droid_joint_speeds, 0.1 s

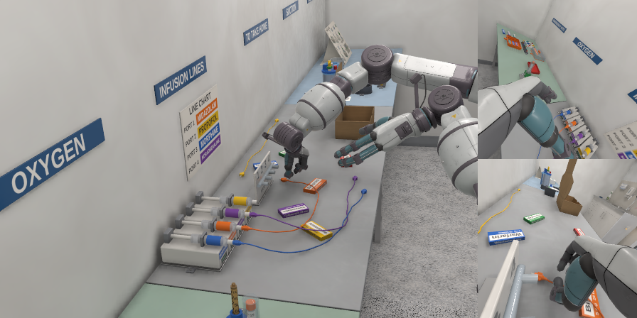R joints 133 25 -129 75 -87 96 -9, 834 -293 35, 17 -11 -98, -54 -84 0, 6, tips 24 40 133, 26 77 135, 9 54 93. L joints 84 64 -27 143 43 -98 143, 638 268 381, 75 -49 -44, -46 -87 18, 119, tips 21 13 152, 30 -130 154, 6 -130 154. Torso joints 409. Base. Camera 720 1641 907, 15 -91 -38, -99 -14 -7

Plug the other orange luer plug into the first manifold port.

[-0.19, -0.09, 0.00, -0.26, -0.05, -0.09, -0.08, 0.95, 0.000, 0.000, 0.000, 0.000, 0.000, 0.000, 0.000, 0.000, 0.000, 0.00, 0.00, 0.00, 0.00, 0.00, 0.00, 0.00, 0.00, 0.000, 0.000, 0.000, 0.000, 0.000, 0.000, 0.000, 0.000, 0.000, 0.000, 0.000, 0.000, 0.00]
